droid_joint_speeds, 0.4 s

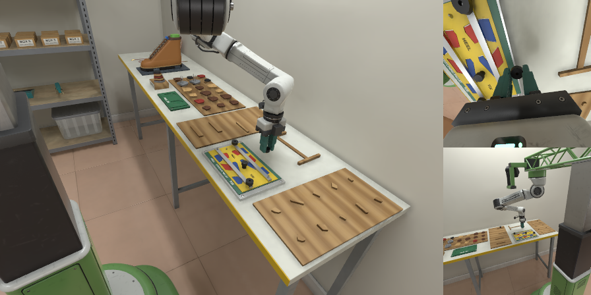R joints -61 76 123 117 -60 -69 32, 625 8 925, 0 0 -100, 99 -14 0, 25. Torso joints 596. Base. Camera 20 -512 1450, 50 66 -57, 82 -57 5

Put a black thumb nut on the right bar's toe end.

[0.24, -0.40, -0.02, 0.33, 0.37, -0.45, -0.98, 1.00, 0.000, 0.000, 0.000, 0.000]
